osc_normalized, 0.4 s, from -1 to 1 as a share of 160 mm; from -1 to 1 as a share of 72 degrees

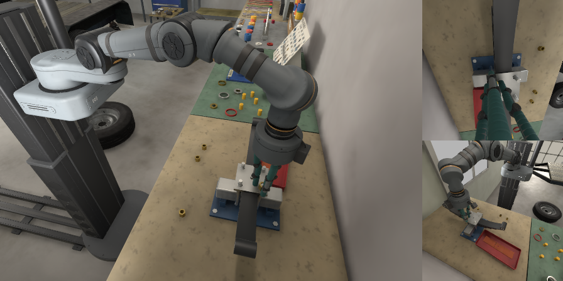R 703 -145 161, 0 0 -100, -79 -62 0, 28. Base. Camera 633 -539 669, -14 72 -68, 98 21 2

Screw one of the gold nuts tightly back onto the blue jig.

[-0.004, -0.002, -0.001, 0.004, 0.004, 0.669, 0.56, 0.000, 0.000, 0.000]
